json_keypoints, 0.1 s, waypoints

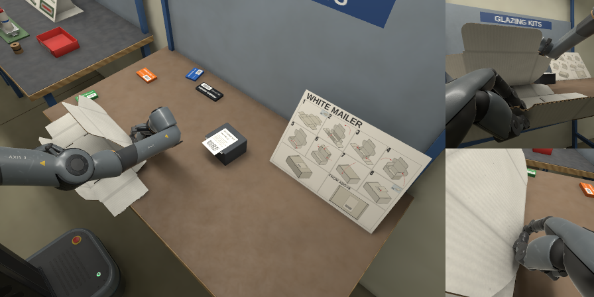R 548 -116 899, -41 -2 -91, 23 96 -13, 0, tips 36 78 94, 30 110 120, 6 41 64, -13 38 60. L 300 6 897, 42 -69 -59, -84 -4 -55, 0, tips 17 -35 123, 24 -48 124, 6 -51 124, -13 -52 118. Base. Camera 285 -877 1811, 42 46 -78, 74 -68 0
{"right": {"points": [596.7, -113.5, 1008.4, 545.4, -125.9, 900.2, 550.0, -106.6, 897.6], "thumb": [35.5, 77.6, 94.0], "index": [29.6, 110.5, 120.1], "middle": [5.6, 40.5, 64.4], "ring": [-13.0, 37.7, 59.5]}, "left": {"points": [249.9, 88.3, 967.9, 291.8, 5.3, 891.4, 308.6, 6.1, 902.3], "thumb": [16.5, -35.4, 122.8], "index": [23.5, -47.8, 123.9], "middle": [5.6, -50.6, 123.6], "ring": [-13.1, -52.1, 118.4]}, "base": [0.0, 0.0, 0.000]}

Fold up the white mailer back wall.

{"right": {"points": [561.9, -115.2, 1028.0, 514.3, -127.2, 918.0, 519.0, -107.9, 915.7], "thumb": [34.8, 77.0, 94.7], "index": [29.3, 110.3, 120.2], "middle": [5.6, 40.5, 64.3], "ring": [-12.8, 37.7, 59.4]}, "left": {"points": [252.2, 86.9, 969.3, 293.3, 3.8, 892.6, 310.1, 4.6, 903.3], "thumb": [23.0, -69.5, 105.8], "index": [21.6, -23.3, 109.1], "middle": [5.6, -46.5, 121.9], "ring": [-13.2, -49.4, 117.0]}}
